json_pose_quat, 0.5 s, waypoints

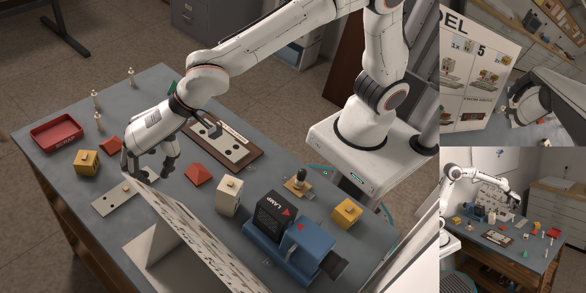R 726 -138 143, -2 1 -100, 94 -34 -2, 25, tips 21 44 177, 34 90 178, 9 89 178, -14 57 94, -30 56 85. Camera 964 373 849, -44 -52 -73, -80 60 6
{"arm": {"position": [0.726, -0.138, 0.143], "rotation": [0.007, -0.818, -0.575, 0.005], "gripper": 0.025, "thumb": [0.021, 0.044, 0.177], "index": [0.034, 0.090, 0.178], "middle": [0.009, 0.089, 0.178], "ring": [-0.014, 0.057, 0.094], "little": [-0.030, 0.056, 0.085]}}

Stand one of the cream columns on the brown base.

{"arm": {"position": [0.733, -0.144, 0.100], "rotation": [0.003, -0.819, -0.573, 0.001], "thumb": [0.021, 0.043, 0.177], "index": [0.034, 0.089, 0.178], "middle": [0.009, 0.090, 0.178]}}
